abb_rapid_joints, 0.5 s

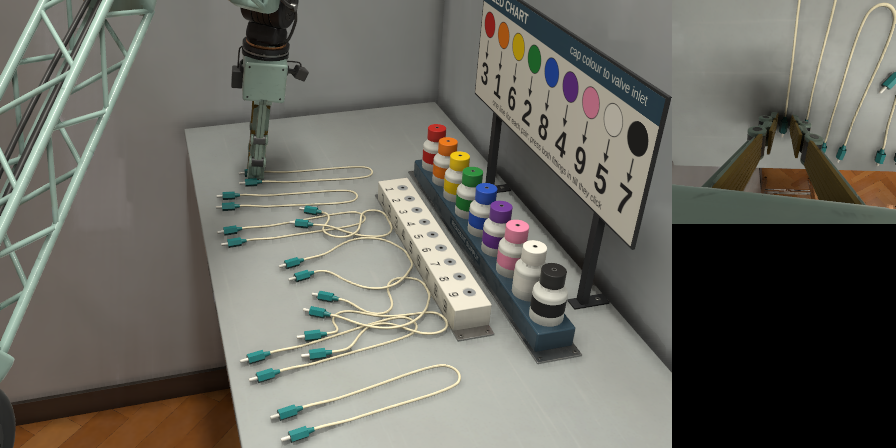R joints 31 52 71 8 61 -118, 858 -445 876, 1 14 -99, -99 12 0, 26. Torso joints 37. Base. Camera -559 -277 1630, 82 -19 -54, -24 -97 -1
MoveAbsJ [30.8,52.1,71.0,8.2,60.5,-118.3], vmax, fine, tool0;
g_MoveTo 25.6;
Set_torso [37.0];
Set_base [0.0,0.0,0.0];

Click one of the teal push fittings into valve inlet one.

MoveAbsJ [30.8,52.0,71.3,8.2,60.2,-118.3], vmax, fine, tool0;
g_MoveTo 0.0;
